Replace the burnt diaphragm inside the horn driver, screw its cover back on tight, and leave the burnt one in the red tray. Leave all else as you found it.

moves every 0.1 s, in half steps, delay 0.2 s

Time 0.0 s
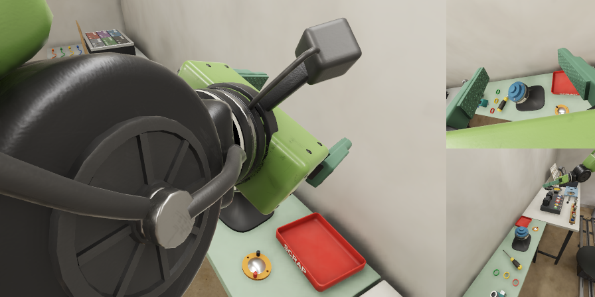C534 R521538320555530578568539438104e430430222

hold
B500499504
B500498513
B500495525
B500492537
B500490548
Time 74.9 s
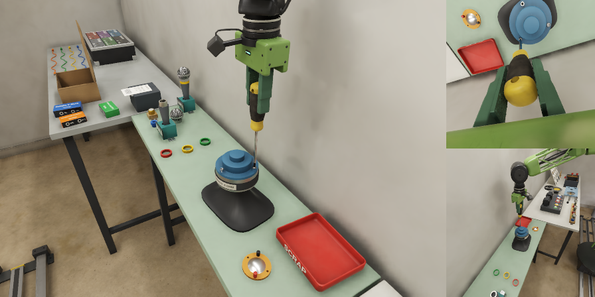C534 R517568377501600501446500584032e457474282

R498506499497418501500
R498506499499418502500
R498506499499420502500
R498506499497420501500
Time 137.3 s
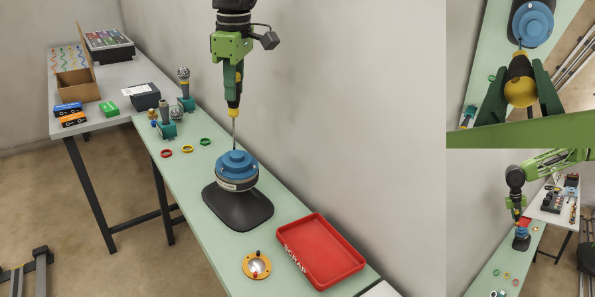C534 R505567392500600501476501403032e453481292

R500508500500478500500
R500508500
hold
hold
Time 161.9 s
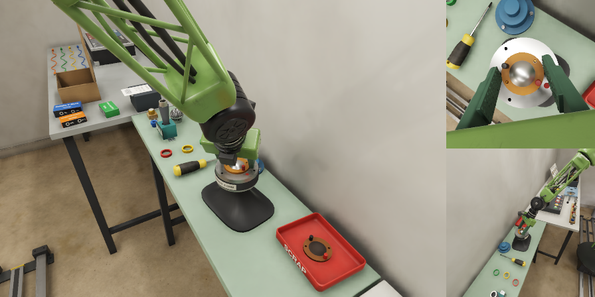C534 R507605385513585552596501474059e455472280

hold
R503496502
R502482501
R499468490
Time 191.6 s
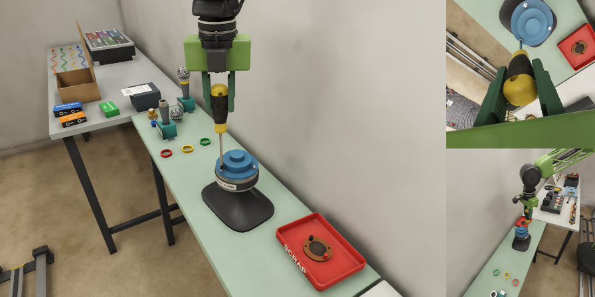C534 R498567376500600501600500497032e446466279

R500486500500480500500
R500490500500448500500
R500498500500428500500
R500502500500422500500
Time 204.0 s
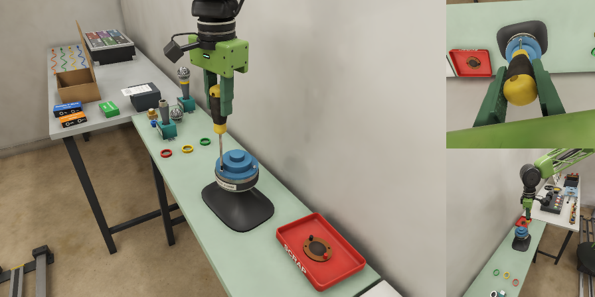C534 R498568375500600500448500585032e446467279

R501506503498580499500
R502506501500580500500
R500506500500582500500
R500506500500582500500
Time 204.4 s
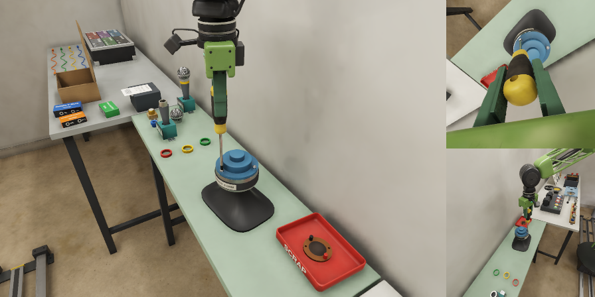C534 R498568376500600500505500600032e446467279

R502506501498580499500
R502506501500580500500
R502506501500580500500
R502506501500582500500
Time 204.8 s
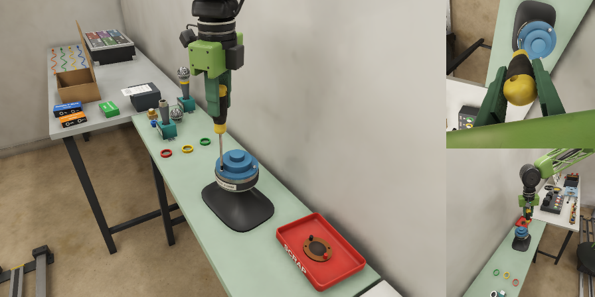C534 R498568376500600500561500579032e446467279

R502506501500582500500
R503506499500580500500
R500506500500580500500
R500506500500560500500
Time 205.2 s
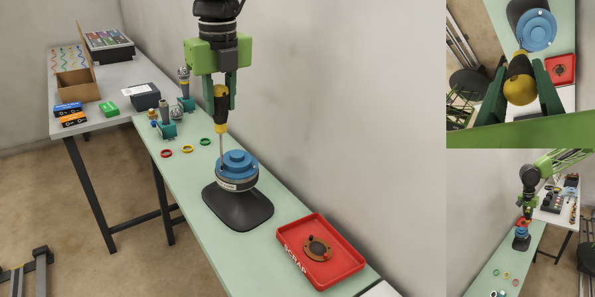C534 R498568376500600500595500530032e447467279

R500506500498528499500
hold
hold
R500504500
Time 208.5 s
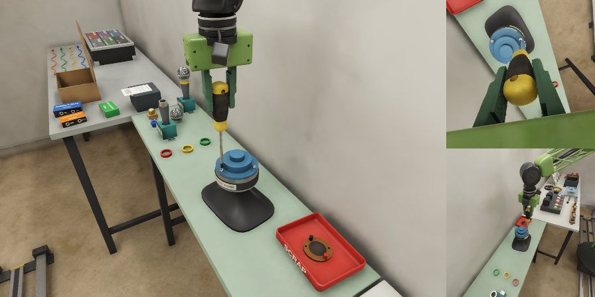C534 R498566375500600500411500455032e446466279

R502500501500422500500
R500500500500422500500
R500498500500420500500
R500500500500422500500
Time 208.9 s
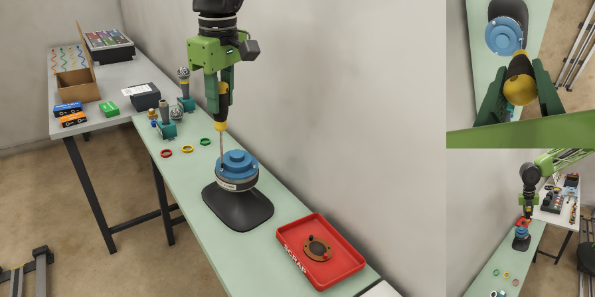C534 R498566375500600500452500412032e446466279

R500508500500448500500
R500518500500484500500
R500514500500524500500
R500506500499558502500
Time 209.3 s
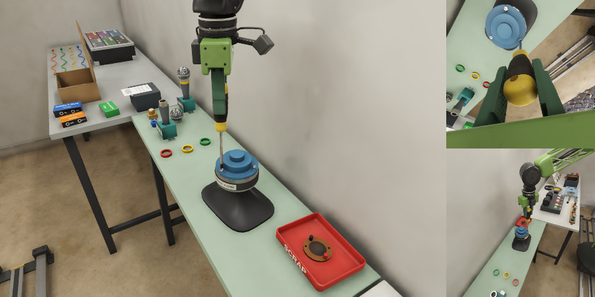C534 R498567375500600500496500400032e446466279

R500506500499576502500
R498506499500580500500
R498506499500580500500
R499506502499582502500
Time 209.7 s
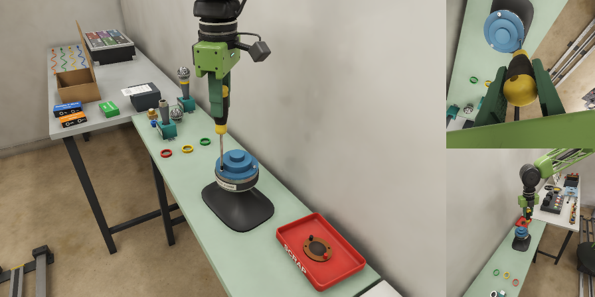C534 R498568375500600500454500411032e446466279

R499506502499582502500
R497506501500580500500
R500506500500580500500
R500506500499580502500
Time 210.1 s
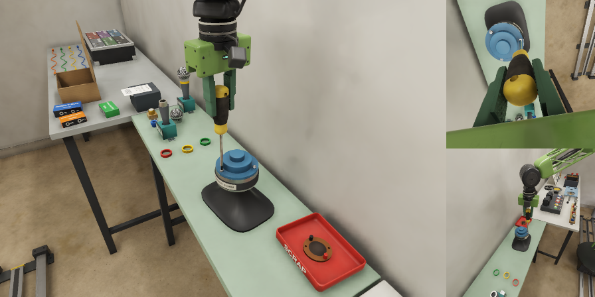C534 R498568375500600500412500453032e446466279

R499506502500580500500
R499506502500582500500
R499506502500582500500
R502506501500580500500
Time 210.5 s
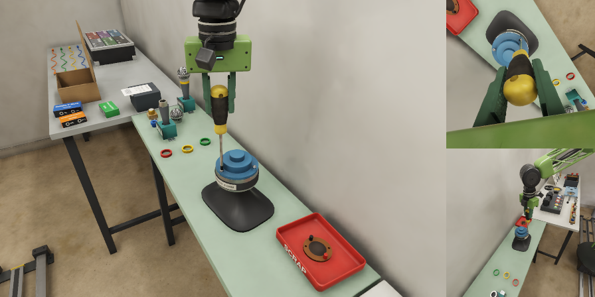C534 R498568375500600500401500511032e446467279

R500506500500580500500
R502506501500580500500
R501506503500582500500
R501506503500582500500
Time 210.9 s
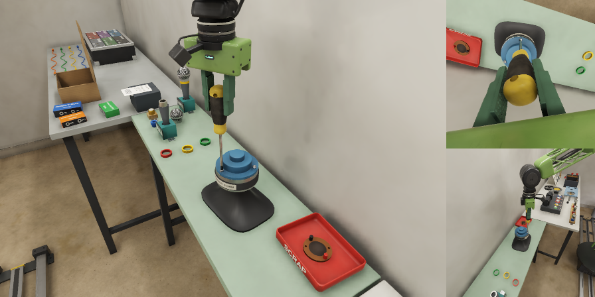C534 R498568375500600500425500566032e446467279

R502506501500580500500
R502506501500580500500
R502506501500580500500
R500506500500580500500
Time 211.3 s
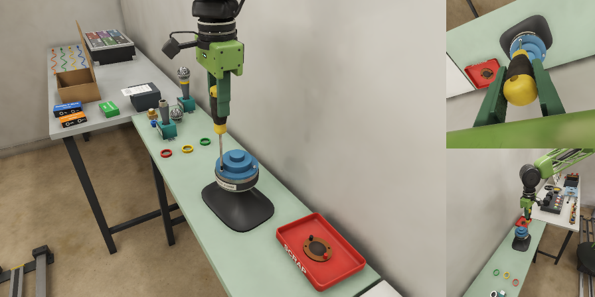C534 R498568376500600500475500597032e447467279

R502506501500582500500
R502506501498582499500
R502506501498580499500
R500506500500580500500
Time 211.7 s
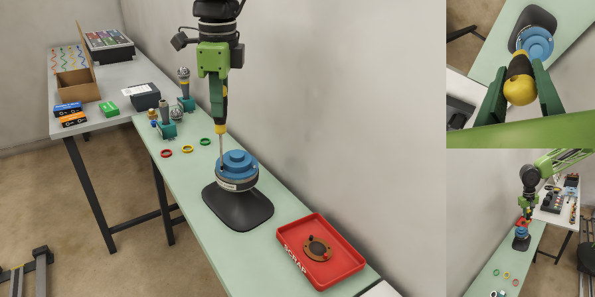C534 R498568376499600500535500594032e447467280

R502506501500580500500
R502506501498580499500
R502506501498582499500
R501506498500582500500
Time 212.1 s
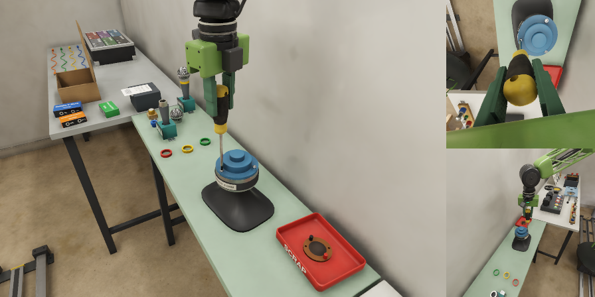C534 R498568376500600500582500558032e447467280

R501506498500580500500
R501506498498560499500
R500506500498528499500
hold
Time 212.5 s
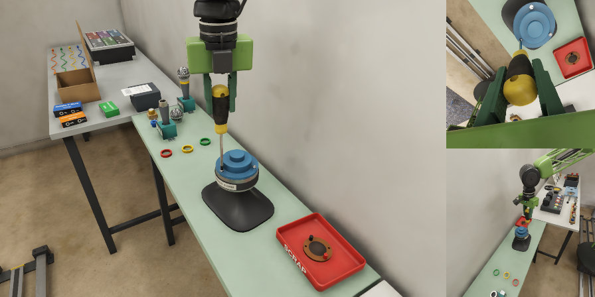C534 R498568376500600500600500503032e447467279

hold
R500496500
R502488501500496500500
R500488500500468500500
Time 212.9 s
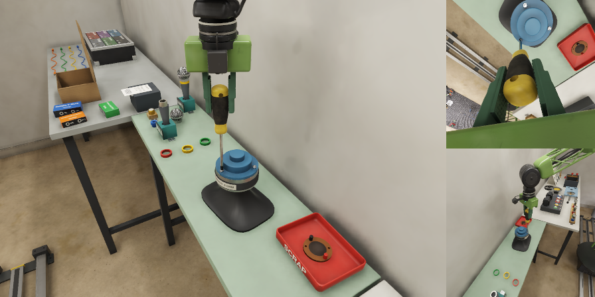C534 R498568376500600500600500496032e447467279

R500494500500436500500
R500500500500424500500
R500500500500422500500
R498500499500422500500
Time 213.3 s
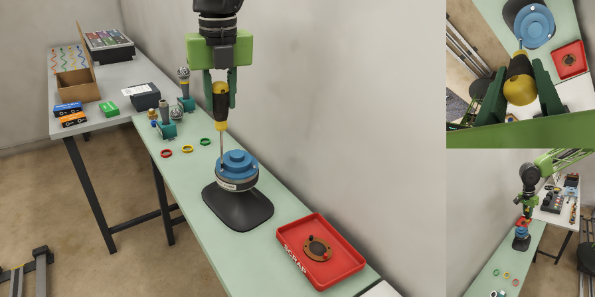C534 R498566376500600500593500536032e446467279

R497500501500422500500
R498498499500422500500
R500498500500422500500
R500500500500422500500
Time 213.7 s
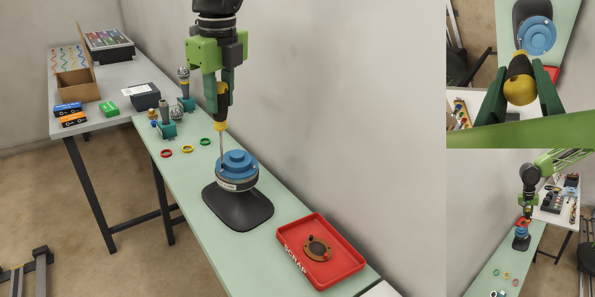C534 R498566376500600500557500582032e446466279

R500500500499422502500
R498500499500420500500
R498500499500420500500
R498498499500422500500
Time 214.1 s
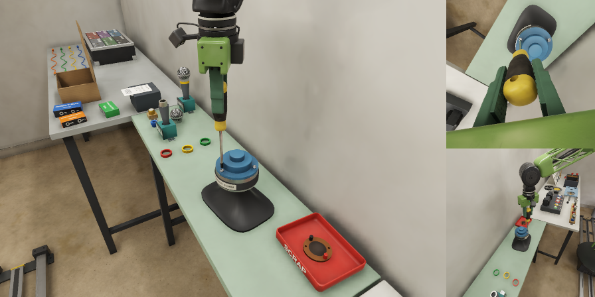C534 R498566376500600500500500600032e446466279

R501500498500422500500
R501500498500422500500
R500500500500422500500
R500500500500422500500
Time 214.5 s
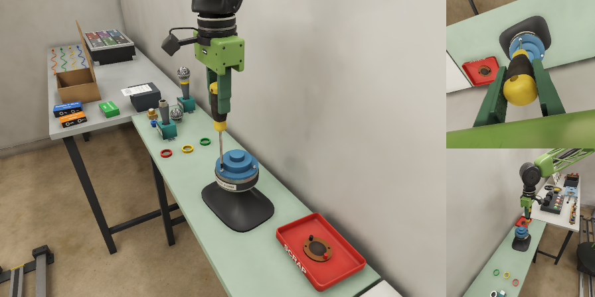C534 R498566375500600500443500582032e446466279

R499498497500422500500
R501498498500422500500
R500500500500422500500
R500500500500420500500
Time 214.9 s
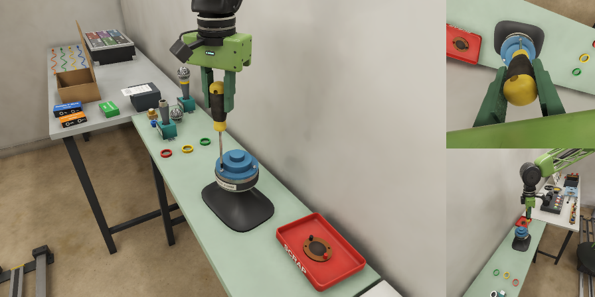C534 R498566375500600500407500536032e446466279

R500500500500420500500
R501500498500422500500
R501500498500422500500
R502498501500422500500
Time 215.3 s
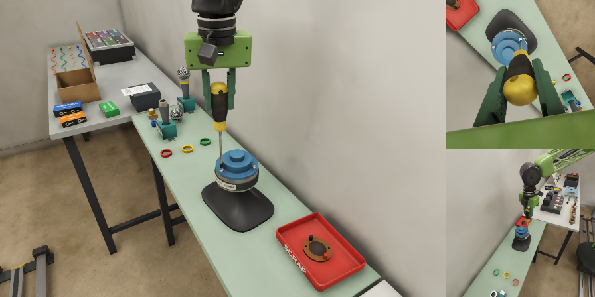C534 R498566375500600500403500476032e446466279

R502500501500422500500
R500500500500422500500
R501498498500422500500
R502500501500422500500
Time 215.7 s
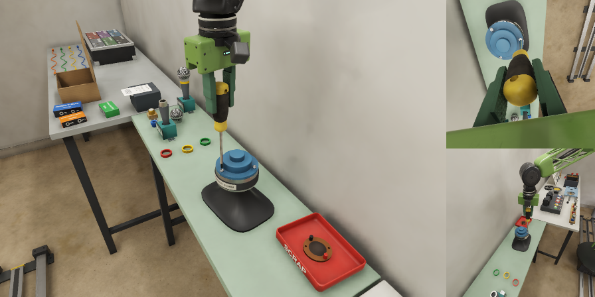C534 R498566375500600500434500425032e446466279

R502500501500420500500
R500500500500422500500
R500508500500450500500
R500518500
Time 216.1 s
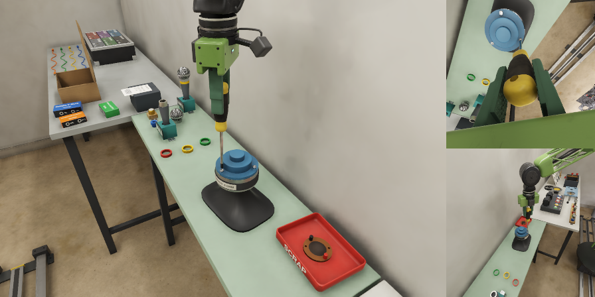C534 R498566375500600500488500401032e446466279

R500516500500524500500
R498506499500560500500
R500506500499576502500
R500506500499580502500
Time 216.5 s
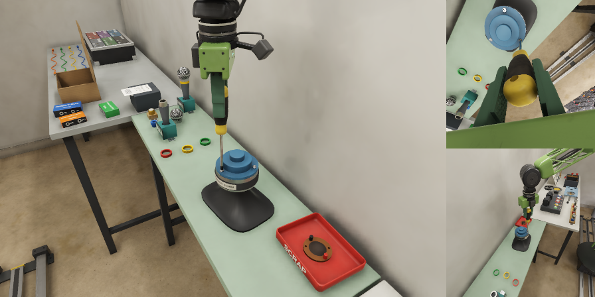C534 R498568375500600500474500403032e446466279

R498506499500582500500
R497506501500582500500
R499506502500582500500
R499506502499582502500
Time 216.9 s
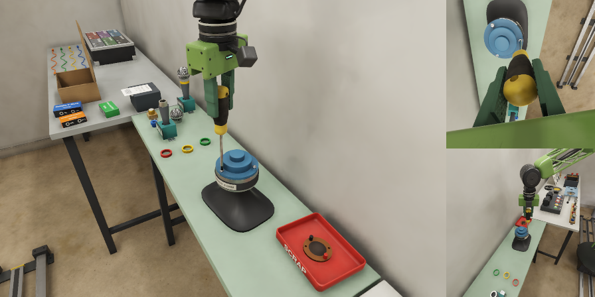C534 R498568375500600500424500435032e446466279

R499506502500582500500
R499506502500582500500
R499506502500582500500
R500506500500582500500
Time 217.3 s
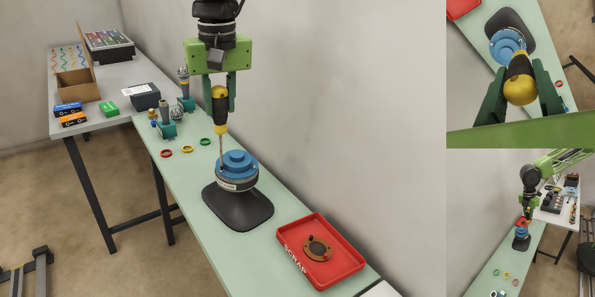C534 R498568375500600500400500491032e446467279

R500506500500582500500
R502506501500582500500
R501506503500584500500
R501506503500584500500
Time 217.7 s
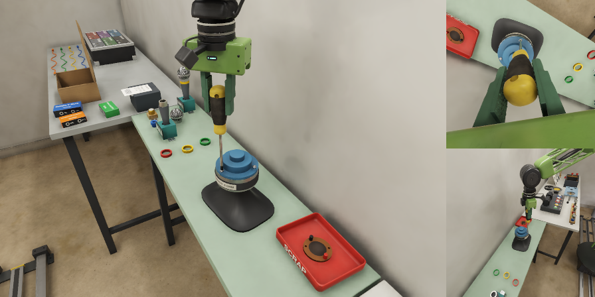C534 R498568375500600500413500549032e446467279

R501506503500584500500
R502506501500584500500
R502506501500584500500
R502506501500586500500
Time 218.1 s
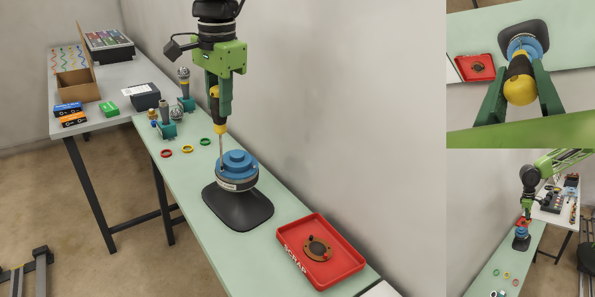C534 R498568376500600500457500590032e446467280

R502506501500586500500
R502506501500586500500
R502506501498574499500
R500506500498544499500
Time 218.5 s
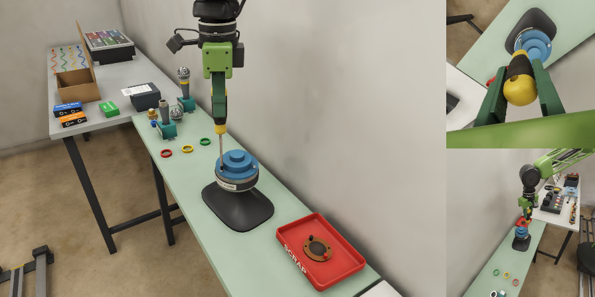C534 R498568376499600500516500599032e447467279

R500506500
hold
hold
R500506500500492500500
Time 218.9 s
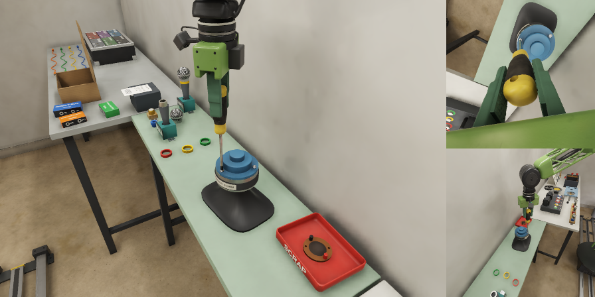C534 R498568376500600500531500595032e447467280

R500504500500478500500
R500498500500482500500
R500488500
R500478500
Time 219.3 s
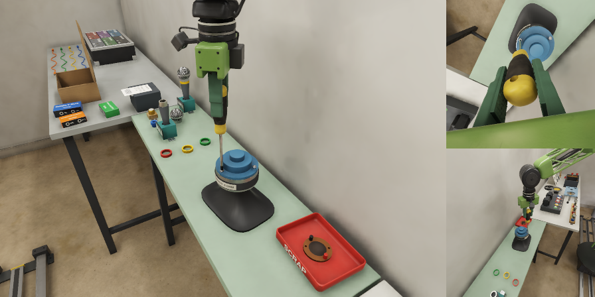C534 R498568376500600500521500598032e446467280

R500476500500494500500
R503486499500466500500
R504492498500436500500
R507496495500422500500
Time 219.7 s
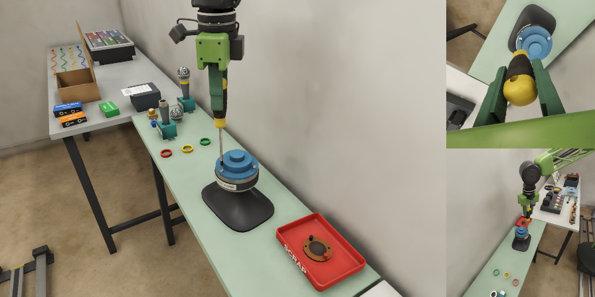C534 R498564376500600500510500600032e446466279

R510496494500422500500
R513494494500422500500
R516494493500422500500
R517494494500424500500
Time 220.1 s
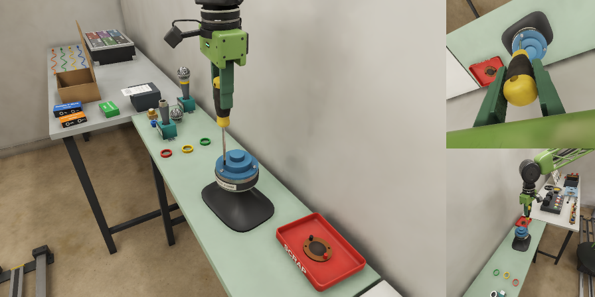C534 R500563375500600500452500588032e447466278

R519494495500424500500
R521494496500422500500
R523494497500422500500
R523496500500422500500
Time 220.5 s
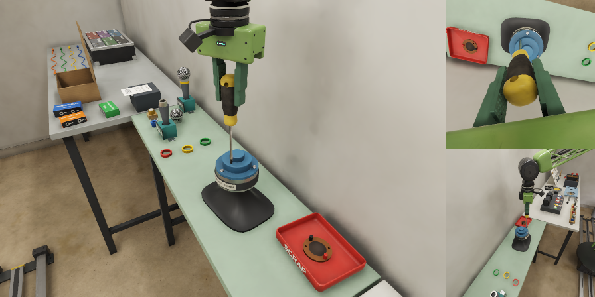C534 R504562373500600500411500546032e449466277

R522496501500422500500
R523496504500424500500
R522498506500424500500
R521498508500422500500
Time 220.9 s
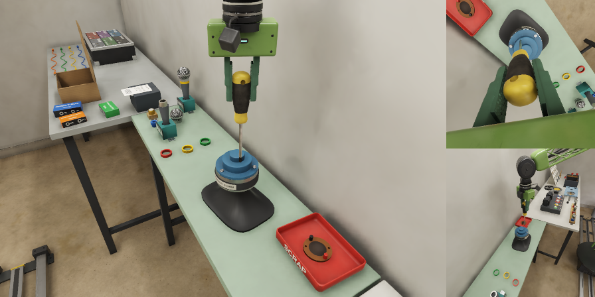C534 R509561374500600500401500488032e452468278

R518496508500422500500
R518498508500422500500
R516498509500424500500
R514500508500424500500
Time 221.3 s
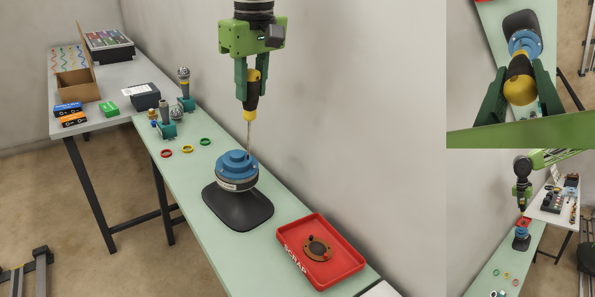C534 R514560375500600500425500434032e455471280

R509500508500422500500
R506500506500420500500
R504500505501440498500
R502498501501474498500
